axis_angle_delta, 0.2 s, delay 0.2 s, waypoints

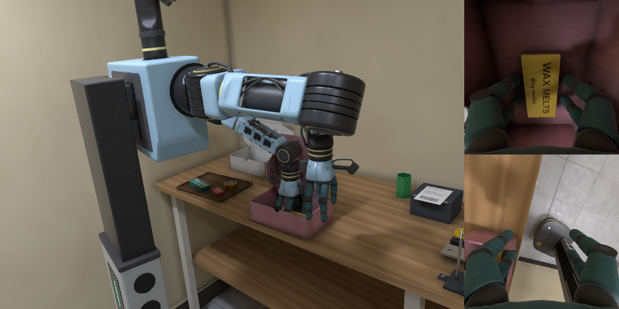R 332 -287 966, 0 0 -100, -87 -50 0, 84, tips 19 -50 131, 19 50 131, -19 50 131, -19 -50 131. L 422 -59 821, 0 0 -100, 97 25 0, 63, tips 19 40 131, 19 -40 131, -19 -39 131, -19 39 131. Base. Camera -290 -918 1410, 48 82 -31, 84 -53 -10

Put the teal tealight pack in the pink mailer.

right position: 0.0 0.0 0.0; rotation: 0.86 0.01 -0.50 0.3; gripper: 8.4; thumb: 0.0 -0.1 0.0; index: 0.0 0.0 0.0; middle: 0.0 0.1 0.0; ring: 0.0 0.0 0.0
left position: 0.0 0.0 5.0; rotation: 0.09 0.37 0.92 0.5; gripper: 6.4; thumb: 0.0 0.1 0.0; index: 0.0 0.0 0.0; middle: 0.0 -0.1 0.0; ring: 0.0 0.1 0.0
base: 0.0 0.0 0.0
